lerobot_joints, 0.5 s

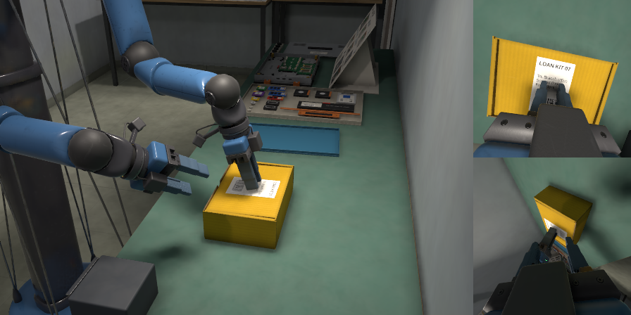R joints -6 4 90 53 -67 48, 543 -2 164, 35 77 -53, -60 -25 -76, 52. L joints -11 14 83 -10 -82 34, 575 162 92, 27 12 -96, 39 -92 0, 22. Torso joints 788. Base. Camera 1119 -608 657, -54 70 -47, 80 60 -2
{"right_j1.pos": -6.1, "right_j2.pos": 4.4, "right_j3.pos": 90.2, "right_j4.pos": 52.5, "right_j5.pos": -66.9, "right_j6.pos": 47.5, "right_grip.pos": 56, "left_j1.pos": -10.5, "left_j2.pos": 13.5, "left_j3.pos": 82.7, "left_j4.pos": -9.6, "left_j5.pos": -81.9, "left_j6.pos": 33.6, "left_grip.pos": 23, "t1.pos": 788.5, "forward.pos": 0.0, "left.pos": 0.0, "turn_left.pos": 0.0}

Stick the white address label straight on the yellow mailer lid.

{"right_j1.pos": -6.1, "right_j2.pos": 4.9, "right_j3.pos": 89.6, "right_j4.pos": 52.5, "right_j5.pos": -66.9, "right_j6.pos": 47.5, "right_grip.pos": 100, "left_j1.pos": -13.0, "left_j2.pos": 9.4, "left_j3.pos": 86.3, "left_j4.pos": -10.2, "left_j5.pos": -81.9, "left_j6.pos": 36.2, "left_grip.pos": 23, "t1.pos": 788.6, "forward.pos": -0.1, "left.pos": 0.0, "turn_left.pos": 0.0}
